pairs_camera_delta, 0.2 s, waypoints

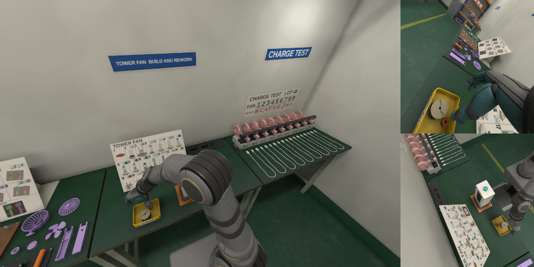R -285 321 612, 0 80 60, -100 0 -1, 56, tips 13 4 105, 21 74 105, 6 73 105. Base. Camera 776, 0 -80 -60

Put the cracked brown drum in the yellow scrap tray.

position x=+0 y=-2 z=-1 rotation rx=-0.1 ry=+0.1 rz=-0.1 grip=+1 thumb thumb_x=+0 thumb_y=+0 thumb_z=+0 index index_x=+0 index_y=+0 index_z=+0 middle middle_x=+0 middle_y=+0 middle_z=+0 | base forward=+0 left=+0 turn_left=+0.0
